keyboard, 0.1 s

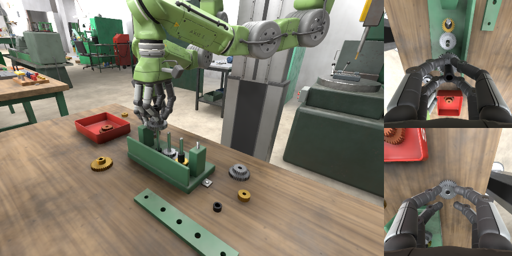R -138 279 630, 1 100 0, 61 -1 79, 22, tips 19 -19 147, 18 19 146, -18 19 146, -18 -19 147. L -91 194 477, 1 100 0, -62 0 -79, 9, tips 20 11 146, 18 -14 146, -18 -5 143, -18 7 144. Base. Camera 1176, 1 44 90, 100 -3 0

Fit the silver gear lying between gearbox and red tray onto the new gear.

R> f1 L> x9
